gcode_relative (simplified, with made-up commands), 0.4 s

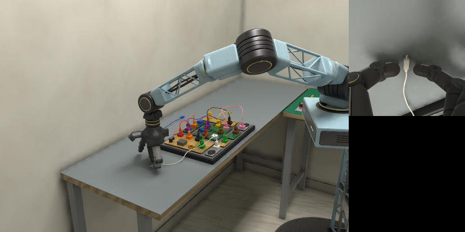R 792 187 16, 1 0 -100, 48 -88 0, 23, tips 0 -24 158, 30 125 157, 0 22 160, -30 124 158. Base. Camera 443 1474 739, 18 -92 -36, -98 -19 -3

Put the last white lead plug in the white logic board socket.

G91 G1 X-1.7 Y-0.9 Z-12.5 A0.0 B0.3 C0.3 S23.0
